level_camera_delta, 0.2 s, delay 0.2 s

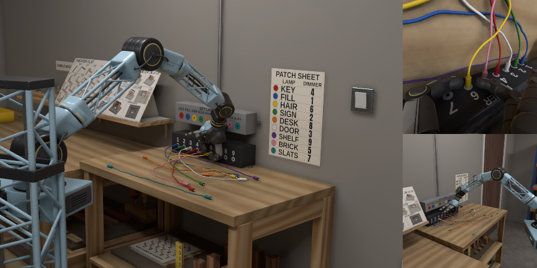R 34 540 2362, -20 85 49, -56 -52 65, 24, tips 0 -25 158, 30 125 157, 0 22 160, -30 125 156. Base. Camera 573, 0 19 98, 100 -1 0

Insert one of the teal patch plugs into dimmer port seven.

R493481482499496499499t500501500i500500500m500500500r500500500 B500500500
